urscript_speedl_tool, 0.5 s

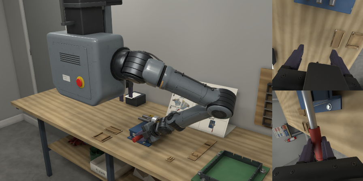R -6 729 1300, -62 57 54, 43 82 -38, 24. L -84 630 1636, 1 100 0, -67 0 -75, 74. Base. Camera 818, -1 34 94, 100 3 0

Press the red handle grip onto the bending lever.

speedl(in_tool([0.010, -0.001, 0.003, 0.00, -0.01, 0.00]), a=5) # right
rq_move(142) # right
speedl(in_tool([0.000, 0.000, 0.000, 0.00, 0.00, 0.00]), a=5) # left
rq_move(54) # left
set_base([-0.001, 0.000, -0.001])
